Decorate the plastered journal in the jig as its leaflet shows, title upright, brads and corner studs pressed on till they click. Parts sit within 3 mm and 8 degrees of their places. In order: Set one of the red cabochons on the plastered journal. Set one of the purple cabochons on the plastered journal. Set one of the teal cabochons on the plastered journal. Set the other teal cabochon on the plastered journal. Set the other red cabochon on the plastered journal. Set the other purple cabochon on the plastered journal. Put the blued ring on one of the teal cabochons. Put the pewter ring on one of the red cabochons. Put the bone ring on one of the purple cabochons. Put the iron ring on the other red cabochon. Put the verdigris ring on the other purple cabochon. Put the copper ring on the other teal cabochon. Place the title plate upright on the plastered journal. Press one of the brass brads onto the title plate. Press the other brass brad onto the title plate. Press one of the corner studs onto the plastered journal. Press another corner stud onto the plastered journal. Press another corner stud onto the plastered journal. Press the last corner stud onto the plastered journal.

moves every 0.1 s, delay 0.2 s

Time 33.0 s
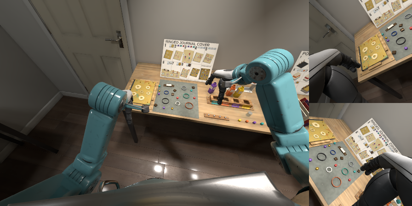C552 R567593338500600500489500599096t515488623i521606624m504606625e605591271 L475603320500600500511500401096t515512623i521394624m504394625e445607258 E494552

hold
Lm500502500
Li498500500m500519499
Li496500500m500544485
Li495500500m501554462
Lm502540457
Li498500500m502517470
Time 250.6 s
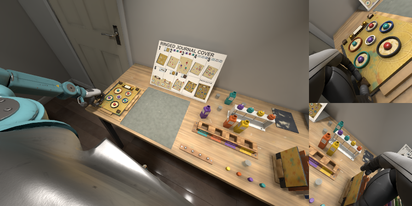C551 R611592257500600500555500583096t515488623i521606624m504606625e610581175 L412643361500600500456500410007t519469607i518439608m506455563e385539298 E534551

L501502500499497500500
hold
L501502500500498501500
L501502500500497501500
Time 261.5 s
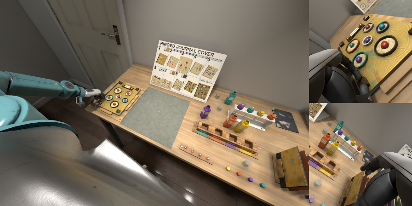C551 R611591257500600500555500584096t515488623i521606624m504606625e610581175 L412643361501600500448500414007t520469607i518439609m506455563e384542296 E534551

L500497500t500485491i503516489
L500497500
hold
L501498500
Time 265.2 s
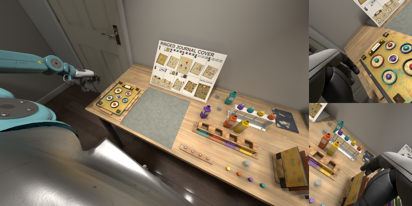C551 R612592259500600500556500583096t515488623i521606624m504606625e609581177 L412616374501600501447501415040t515491615i515415616m506456574e383528297 E534551

hold
hold
hold
hold
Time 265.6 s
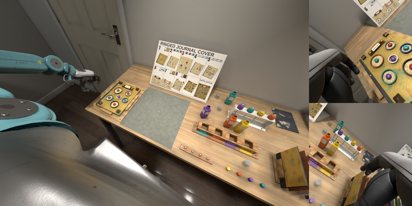C551 R612592259500600500556500583096t515488623i521606624m504606625e609581177 L412616374501600501447501415040t515491615i515415616m506456574e383528297 E534551

done
